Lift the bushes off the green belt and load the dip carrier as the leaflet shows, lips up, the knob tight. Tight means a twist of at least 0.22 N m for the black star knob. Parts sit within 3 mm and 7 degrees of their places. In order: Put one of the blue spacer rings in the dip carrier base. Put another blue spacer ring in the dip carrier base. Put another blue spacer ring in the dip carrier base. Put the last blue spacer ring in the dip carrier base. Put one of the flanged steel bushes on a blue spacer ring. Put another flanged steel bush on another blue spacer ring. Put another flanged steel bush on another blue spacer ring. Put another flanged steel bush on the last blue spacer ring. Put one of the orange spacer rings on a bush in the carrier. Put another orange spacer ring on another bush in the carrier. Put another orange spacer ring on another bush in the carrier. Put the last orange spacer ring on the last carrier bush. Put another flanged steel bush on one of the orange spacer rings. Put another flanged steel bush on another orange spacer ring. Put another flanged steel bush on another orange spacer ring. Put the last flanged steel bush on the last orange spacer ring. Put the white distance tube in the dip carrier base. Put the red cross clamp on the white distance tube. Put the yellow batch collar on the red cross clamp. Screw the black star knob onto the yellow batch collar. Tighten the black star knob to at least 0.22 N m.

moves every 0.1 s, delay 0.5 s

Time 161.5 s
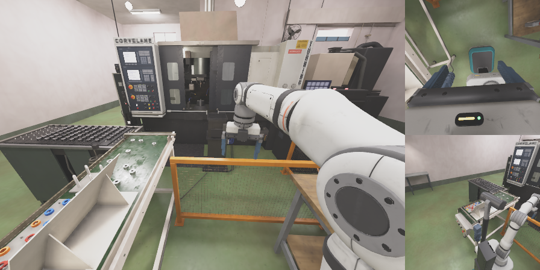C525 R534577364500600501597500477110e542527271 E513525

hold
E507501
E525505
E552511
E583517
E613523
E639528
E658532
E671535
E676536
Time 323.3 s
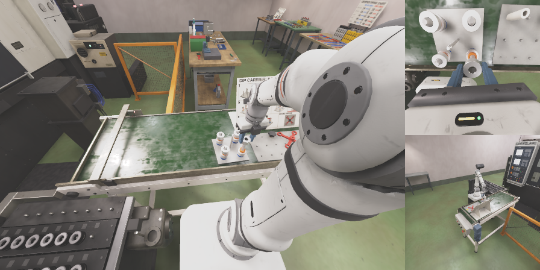C548 R548622349500600500598500522040e533518269 E494548

R500515500
hold
R500500500
hold
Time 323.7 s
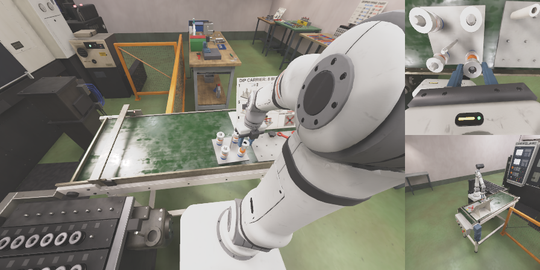C548 R548630349500600500598500522040e534518274 E494548

hold
hold
hold
hold
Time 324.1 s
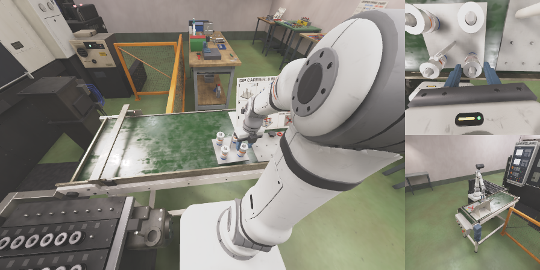C548 R548634349500600500598500522054e534518277 E494548

R500484500
R502468503500500500478
R511462513500502500500
R521469526500503500500
R531485539500505500500
R535498545500505500500
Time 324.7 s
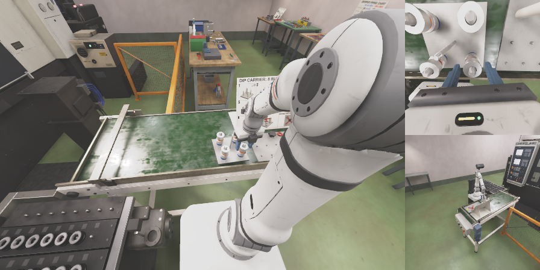C548 R548633348500600500598500522054e534518275 E494548

R537506546500505500500
R536508545500505500500
R529512536500504500500
R520514525500503500500
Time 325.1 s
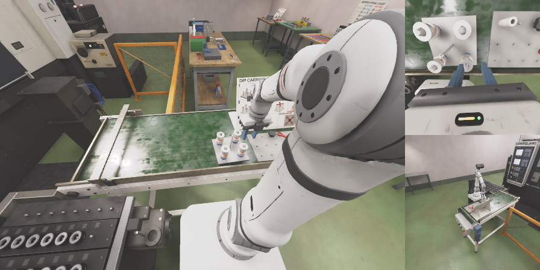C548 R555620358500600500598500518032e535518278 E494548

R510511512
R503504504
hold
hold
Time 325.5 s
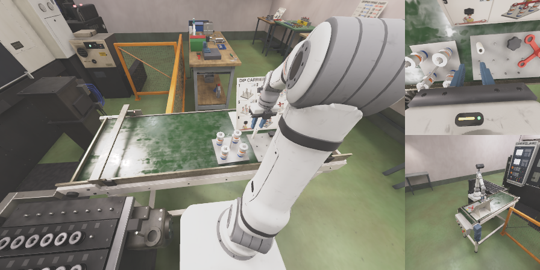C548 R569623375500600499599501512032e542522297 E494548

hold
R499514500
R499527499
R499532499
